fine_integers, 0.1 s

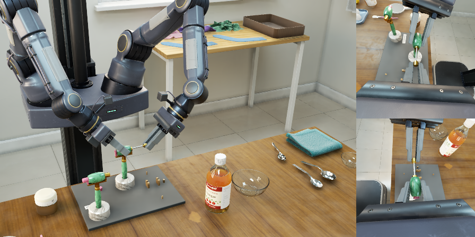R 501 -1 139, 17 66 -73, 98 -1 22, 25. L 502 82 141, -1 -72 -69, -100 1 0, 11. Base. Camera 1553 -327 794, -81 39 -45, 43 90 2
50146,-112,13915,-18007,-19370,-9124,2544,50198,8169,14092,17368,-17579,7375,1115,0,0,0

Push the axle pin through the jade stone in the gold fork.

50138,-107,13924,-18007,-19370,-9124,0,50119,7538,14050,17359,-17571,7376,34,4,-3,2
